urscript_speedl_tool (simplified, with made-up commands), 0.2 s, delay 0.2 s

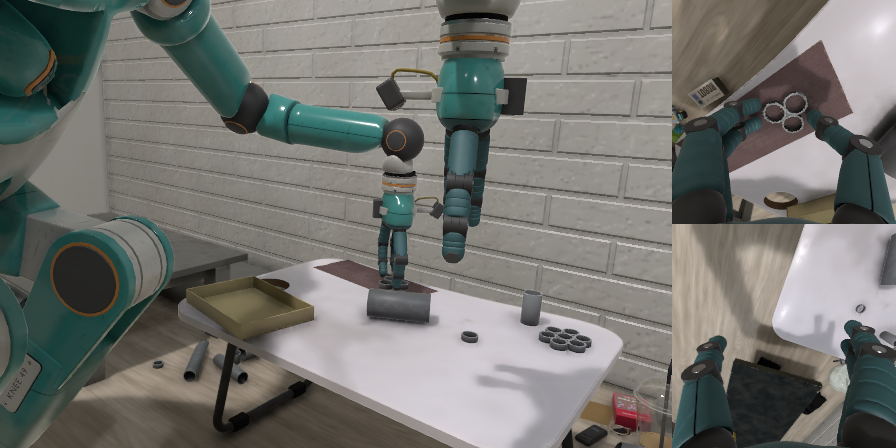R 117 101 474, 0 100 0, 27 0 96, 126, tips 0 -75 146, 12 74 147, -12 74 147. L 110 280 882, -1 100 1, 8 1 -100, 50, tips 0 34 145, 12 -33 146, -12 -33 146. Camera 560, 1 21 98, 100 -3 0

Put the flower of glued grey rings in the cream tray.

right: speedl(in_tool([0.000, 0.000, 0.000, 0.00, 0.00, 0.00]), a=5)
right: rq_move(0)
right: set_thumb([0.000, 0.000, 0.000])
right: set_index([0.000, 0.000, 0.000])
right: set_middle([0.000, 0.000, 0.000])
left: speedl(in_tool([0.057, 0.066, -0.126, 0.00, 0.01, 0.55]), a=5)
left: rq_move(115)
left: set_thumb([0.000, 0.030, 0.000])
left: set_index([0.000, -0.025, 0.000])
left: set_middle([0.000, -0.025, 0.000])
